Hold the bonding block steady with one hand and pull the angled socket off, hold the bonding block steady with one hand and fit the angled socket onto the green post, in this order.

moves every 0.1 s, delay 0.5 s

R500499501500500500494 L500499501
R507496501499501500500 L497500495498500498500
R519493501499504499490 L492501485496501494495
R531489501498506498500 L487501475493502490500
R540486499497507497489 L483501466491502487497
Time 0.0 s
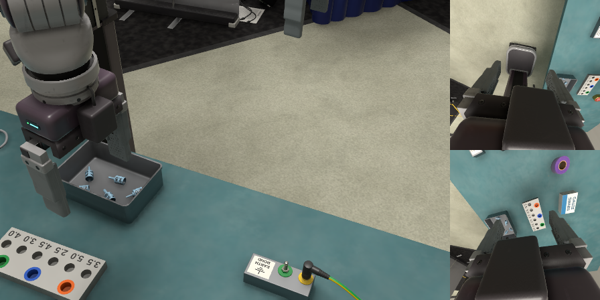C542 R460602347500600499449500414094e446487384 L532594431500600500449500414094e508482469

R545483499497508497500 L481502461489502485500
R546483500498508497490 L481501459488502485497
R547484499497508496500 L480500458489503486500
R547484499497509496490 L481500458489503486496
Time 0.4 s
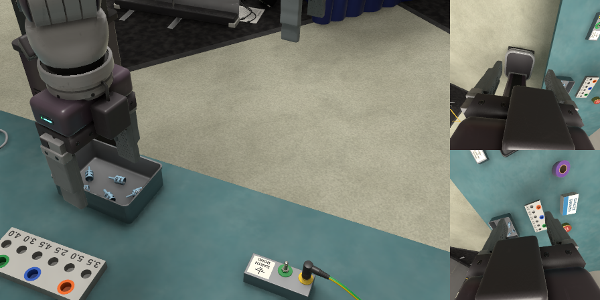C542 R468599347501600498444499417078e450486386 L530594425508599495448500415089e504482466

R547483499497509496500 L483499458488502485500
R547483499497508496493 L484497457488502485497
R546483499497508497500 L485496457489503485500
R546483499497508497500 L486496456489503485497
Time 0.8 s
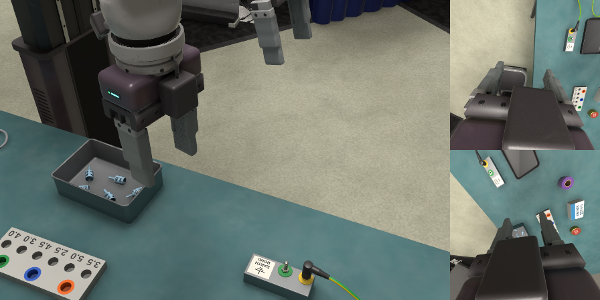C542 R488592346505600493434498425057e458485390 L522595406529593480445499417083e492487460

R544485500497508496500 L489495455488503485500
R540486500498507497500 L491492455488503485500
R533488500498506497500 L495490456491502487500
R524491500498504498500 L500489456494501492500
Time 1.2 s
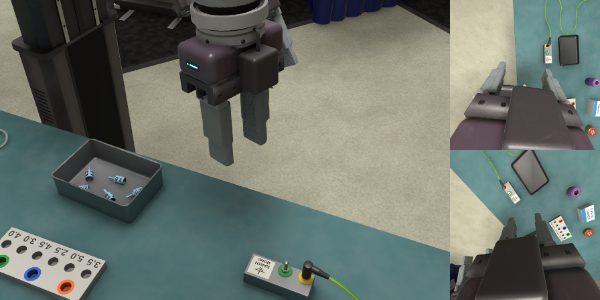C542 R508585346508599488425498434040e467486394 L515595387548581465442499419076e482497455

R515494500499502498500 L507488461
R506497501499501499500 L513486469498501499500
L516486478
L516488487
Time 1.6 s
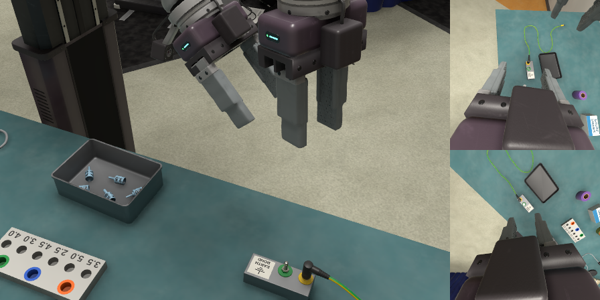C542 R526580345511598484418499443040e474490396 L512592367561563453439500421073e475512449

R499498502 L511492494
L505496499
hold
L500498502
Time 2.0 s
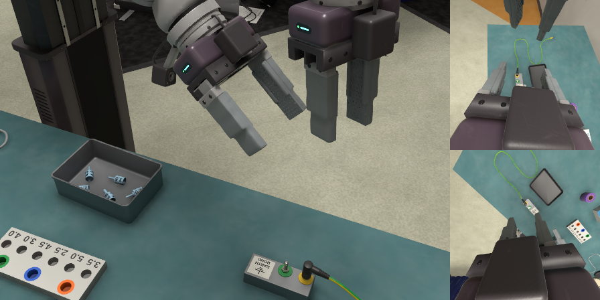C542 R530579345511598482417500445040e476491396 L517588353563561451439500421073e477520443

hold
hold
hold
R499498503 L500498504
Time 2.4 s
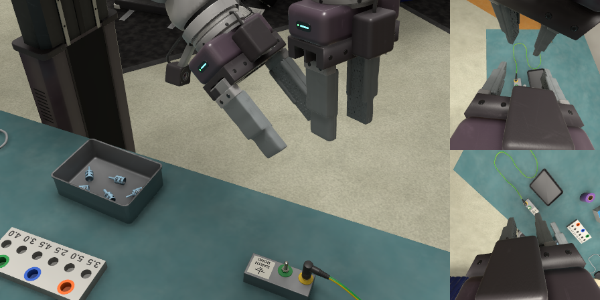C542 R530578345512598482417500444040e476491396 L520586351563560451439500421073e479521443

hold
R499498503
hold
hold
hold
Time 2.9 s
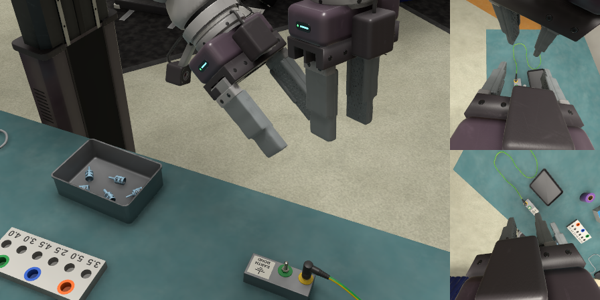C542 R529578345512598482417500444040e476491396 L520586351563560451438500421073e479521443

R500501501 L499501502
R500505502e501509499 L499505502e500506499
R500511502e500514499 L500511502e500512499
R499515502e500518499 L500516502e500518499
R500519501e501521498 L500520502e500522499
R500522501e501523498 L499523502e500524499
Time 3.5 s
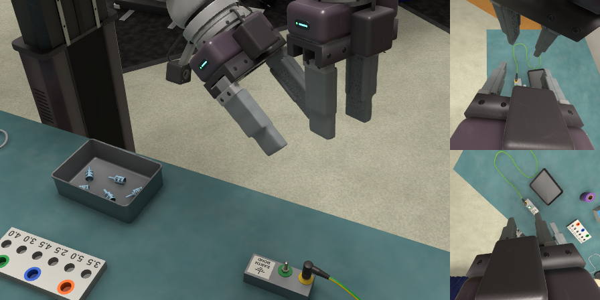C542 R529578346512598482417500444040e476491396 L520586351563560451438500421073e479521443

R500521501e501522498 L500521502e500523499
R499519502e501521499 L500519502e500522500
R499518502e500521499 L500517502e500521500
R499519502e500522499 L499518502e500521500
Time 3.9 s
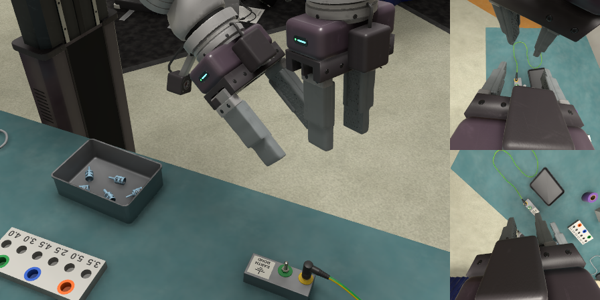C542 R529584346511598483417500444040e476498396 L520592351563560451438500421073e479527443

R500519502e501522499 L499519502e500522499
R500518501e501521499 L500519502e500522499
R500517501e500520499 L500518502e500520499
R499517501e500520499 L500517502e500520499
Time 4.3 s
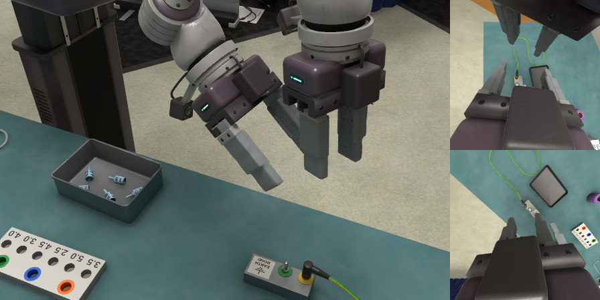C542 R529594346511598482417500444040e476507396 L520602351563560451438500421073e479537443

R499517502e500520499 L499517502e500520500
R500518502e501521499 L499518502e500521499
R500518502e501521499 L500518502e500521499
R500517501e500521499 L500517502e500521500
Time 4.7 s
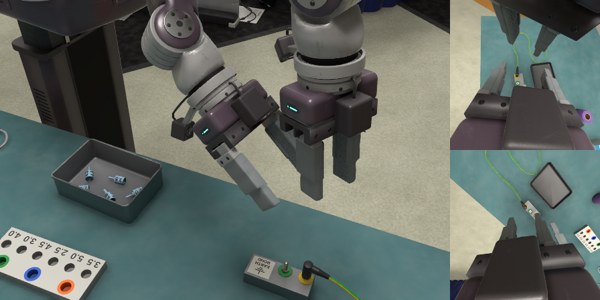C542 R529603346511598482417500444040e476516396 L520610352563560451439500421073e479545442

R500518501e500521499 L500518501e500521500
R499519502e501521499 L499518501e500521499
R499519502e501520499 L500518502e500521499
R500516501e500519499 L500516502e500519500
